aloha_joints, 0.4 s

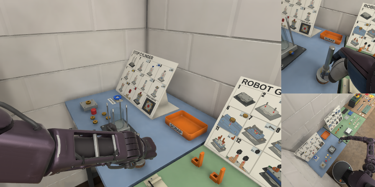R joints 76 74 -110 88 133 -19 -16, 487 -330 905, -1 47 -88, 100 3 0, 12, tips 13 21 104, 13 54 105, 5 37 63, -8 34 56, -18 33 50. Torso joints 723. Base. Camera 279 -690 1328, 47 77 -44, 85 -52 -1
[1.335, 1.300, -1.913, 1.530, 2.319, -0.329, -0.285, 0.14, 0.013, 0.021, 0.104, 0.013, 0.054, 0.105, 0.005, 0.037, 0.063, -0.008, 0.034, 0.056, -0.018, 0.033, 0.050, 0.723, 0.000, 0.000, 0.000]

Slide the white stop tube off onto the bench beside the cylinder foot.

[1.355, 1.305, -1.923, 1.539, 2.300, -0.335, -0.262, 0.00, 0.013, 0.033, 0.102, 0.014, 0.045, 0.102, 0.005, 0.037, 0.060, -0.008, 0.034, 0.053, -0.017, 0.033, 0.048, 0.723, 0.000, 0.000, 0.000]
